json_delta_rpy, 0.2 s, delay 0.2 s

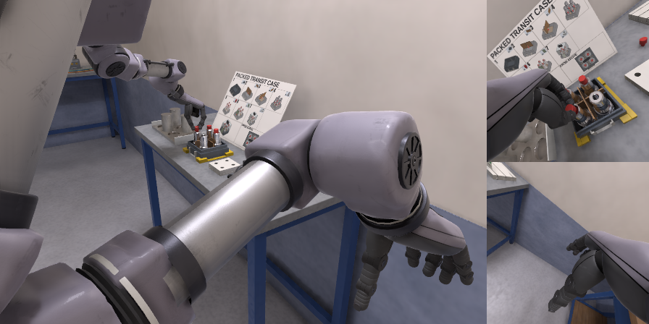R 283 -312 196, 0 0 -100, 100 0 0, 96, tips 15 -12 123, 26 105 124, 5 106 125, -16 106 122, -40 102 103. L 470 671 109, 3 -1 -100, -100 -1 -3, 10, tips 14 -33 124, 21 -58 126, 5 -58 125, -12 -43 55, -28 -40 51. Base. Camera -48 -494 501, 49 78 -40, 85 -53 -1

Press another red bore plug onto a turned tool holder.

{"left": {"position": {"x": -0.9, "y": -0.7, "z": -2.3}, "grip": 0.00}}
